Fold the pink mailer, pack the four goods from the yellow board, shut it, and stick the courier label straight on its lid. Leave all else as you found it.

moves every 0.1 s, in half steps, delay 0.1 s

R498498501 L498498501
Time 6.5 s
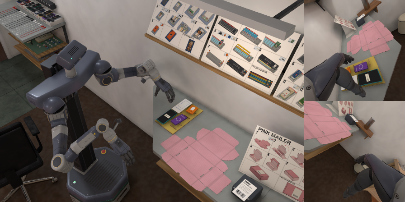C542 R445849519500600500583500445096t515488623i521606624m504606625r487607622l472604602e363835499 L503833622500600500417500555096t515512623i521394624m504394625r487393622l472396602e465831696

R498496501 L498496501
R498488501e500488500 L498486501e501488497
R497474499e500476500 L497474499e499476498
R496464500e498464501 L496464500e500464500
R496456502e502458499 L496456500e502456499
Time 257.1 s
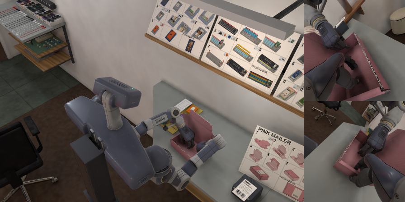C542 R558876534507600493439510579000t516534624i517551622m507545558r490543556l478542551e519832469 L537879561507600503432502573029t515474624i524430625m506429625r490459564l479460558e453834545

R497524497t502525490i503487494m500500502 L498522501499500503500
R497520497t501508497i501496498 L498524501
R497514497t500499500i498500500m500500501
R497488497t500498500i495501500 L496524502
R497458499t501500500m500500501
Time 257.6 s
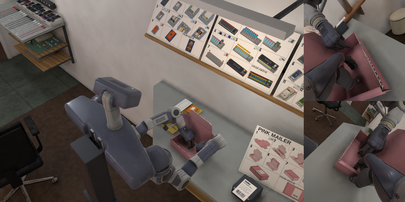C542 R558876534506599492439510579003t515532624i518553622m507545559r490543556l478542551e519832469 L537880562506600502432502573029t516474624i524430625m506429625r490459564l479460558e454834545

R500434500t501499500i500501500
R502432499501502502500t500494500i499507501m500498502r500499502l500499501
R507444492502518508500t499493500i499513502m500498506r500499504l501498505
R513460485502536519500t499496500i498511502m499498510l501499503
R519478478506548526500t499496500i499509502r500499506l501498503
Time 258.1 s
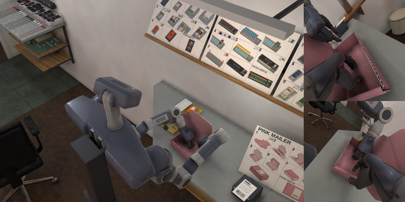C542 R559859532497600493450505587014t516525625i516565624m507543565r490542560l478540555e520831471 L538880562506600502432502573029t516474624i524430625m506429625r490459564l479460558e454834546

R521490475506556528500m500500506r500499505l501498503
R522494472507560530500m500500503r500499505
R520494473507560530500i500501500m500500502r500500502l500500502
R520496471507560530500m500500502r500500502l500500501
R520496471506560528500t500498500i500503500m500500502r500500501l500501501
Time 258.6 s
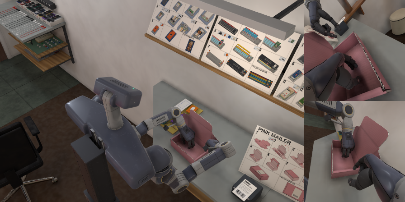C542 R563856525470595510505491600019t515523625i515570626m506542571r490541565l479538558e515835465 L538880562506600502432502573029t516474624i524430625m506429625r490459564l479460558e454834546

R520496471506560528500t500496500i500505500
R520496471507560530500t500497500i500503500m500501502l500501501
R520496473507560530500
R523496478507560530500t500498500i500501500
R539498493506558528500t500499500
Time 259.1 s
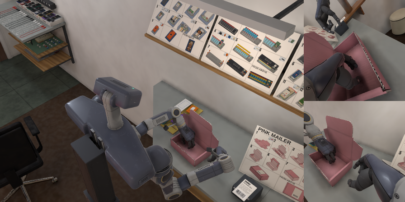C542 R568855518458584535556494582024t515520624i515574626m507543574r490540566l478539559e508839460 L538880562506600502432502573029t516474624i524430625m506429625r490459564l479460558e454834546

R561500513506550523500e504494518
R582504544504530514500
R588506571501512506500
R563506594
R527504602
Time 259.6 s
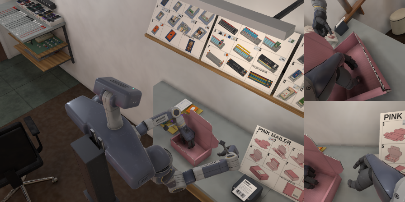C542 R587855530459575551579502561026t515519624i515575626m507543574r490540566l478539559e514835467 L538880562506600502432502573029t516474624i524430625m506429625r490459564l479460558e454834546

R485500571
R453498531
R436500501
R432500492t501499500
R435500504
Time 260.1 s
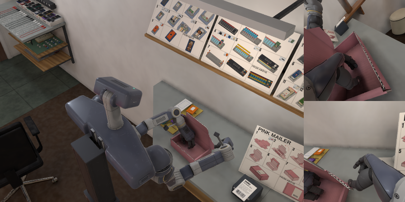C542 R577855540460576551579501561021t513523624i515575626m507543574r490540566l478539559e509836468 L538880562506600503432502573029t516475624i524430625m506429625r490459564l479460558e454834545

R440500523500498500500t503500501i500495500
R454500534t505505500i501491499m500500499r500500499
R470502531t505516496i502480495m500500497r500500497l501500498
R485500525t506531489i504469488
R494500520t506531487i504471487m500500497r500500497l501500497
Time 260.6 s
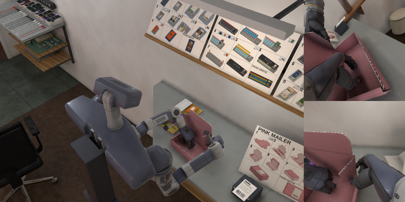C542 R568855546460576550579501561002t513535621i516560623m507543572r490540564l479539558e504838465 L538880562506600503432502573029t516475624i524431625m506429625r490459564l479460558e454834546

R495500518t505525489m500500497r500500497
R494498516t503521490i504477489m500500497l500500498
R492496517t503522490i504476488m500500497r500500497l500500498
R492496517t503524489i503474487m500500497l500500498
R493498514t504527486i505472485m500500497r500500497l500501498
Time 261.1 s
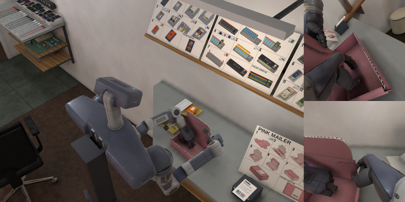C542 R568855548460576551580501561000t514542620i517555622m507543567r490540560l479540554e505837466 L538880562506600503432501573031t517476624i523432625m506429625r490459564l479460558e454834546

R492500512t505528485i506470483m500500497r500501498l500501498
R492500510t505530484i506468481m500501498l500501498
hold
Rt505527486i506472484m500501498r499501498l500501499
Rt504520491i504479490m500501499r499501499
R493502503t501507497i501492497m500499500r500500501 Lt499498500
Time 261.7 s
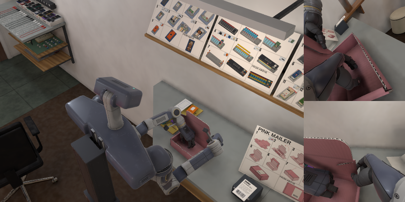C542 R568855549460576551580501561000t513542621i516555623m507545563r490542557l478541552e505837467 L538880562505600504432501573032t516478624i523433625m506429625r490459564l479460558e454834546

R491502500t500499500i501500500m500499501r501499501l500499501
R492502497t500498500i500501500
R496502495t501500500i500499500 Lt499497500i500498500m500501500r500500499
R498502492t501500500i500498499 Lt499496500i500499500l500500499
R501502488t501496500i500501499m500500501 Lm500502500r500500498l500500498
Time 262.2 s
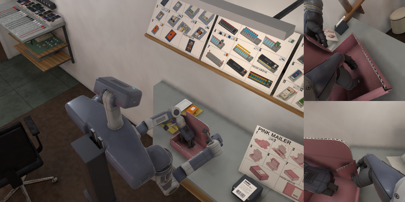C542 R567855548460576551579501561000t512539622i516561625m507544564r491541558l478540553e504838466 L538880562506600503432501573031t516477624i523432625m506430625r490459564l479460558e454834546

R506502484t503487501i500507499m500500502r499500503l500500502 Lt499495500r500500497
R510502478t503487502i499507500m500498504r499499504 Li500501500l501499498
R512502474t504482502i500512501m499499507l501498503 Lr500499498l501499498
R513500465t501491502i499510501r500499503l501498503 Lt499497500i501500500
R515496433t500497500i500508500m500501505r500500502l501499503 Lt499498500m500499500
